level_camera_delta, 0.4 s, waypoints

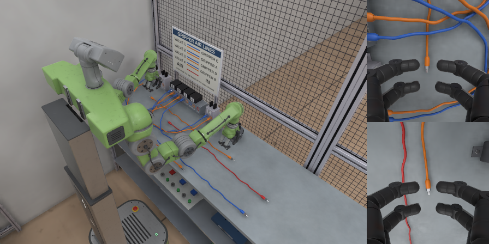R 257 1119 1026, 0 100 1, 74 0 67, 22, tips 19 -19 131, 18 19 131, -18 19 131, -18 -19 131. L -202 1120 1541, 0 100 -1, -73 -1 -68, 22, tips 19 19 131, 18 -19 131, -18 -19 131, -18 19 131. Base. Camera 1217, 0 68 73, 100 -1 0

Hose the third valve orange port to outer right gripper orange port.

R499602498499494500501t500499501i500500500m500500501r500499500 L500603500501499500501t499500500i500500500m500500500r500500500 B500500500
